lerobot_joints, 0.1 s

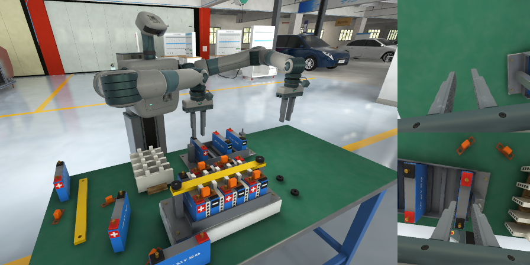R joints 98 16 -91 122 -83 87 -59, 434 10 153, 0 0 -100, -27 -96 0, 32. L joints 113 54 -114 88 103 -85 16, 640 420 178, 0 0 -100, -27 -96 0, 32. Torso joints 653. Base. Camera 1059 -518 538, -69 59 -42, 65 76 -2
{"right_j1.pos": 97.8, "right_j2.pos": 15.9, "right_j3.pos": -90.8, "right_j4.pos": 121.5, "right_j5.pos": -83.2, "right_j6.pos": 87.1, "right_j7.pos": -58.7, "right_grip.pos": 25, "left_j1.pos": 112.6, "left_j2.pos": 53.5, "left_j3.pos": -114.3, "left_j4.pos": 88.4, "left_j5.pos": 103.4, "left_j6.pos": -84.6, "left_j7.pos": 15.5, "left_grip.pos": 25, "t1.pos": 653.4, "forward.pos": 0.0, "left.pos": 0.0, "turn_left.pos": 0.0}

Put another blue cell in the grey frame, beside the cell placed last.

{"right_j1.pos": 100.8, "right_j2.pos": 20.3, "right_j3.pos": -88.2, "right_j4.pos": 118.8, "right_j5.pos": -78.6, "right_j6.pos": 89.9, "right_j7.pos": -60.9, "right_grip.pos": 39, "left_j1.pos": 112.6, "left_j2.pos": 53.4, "left_j3.pos": -114.3, "left_j4.pos": 88.4, "left_j5.pos": 103.4, "left_j6.pos": -84.6, "left_j7.pos": 15.6, "left_grip.pos": 25, "t1.pos": 653.4, "forward.pos": 0.0, "left.pos": 0.0, "turn_left.pos": 0.0}
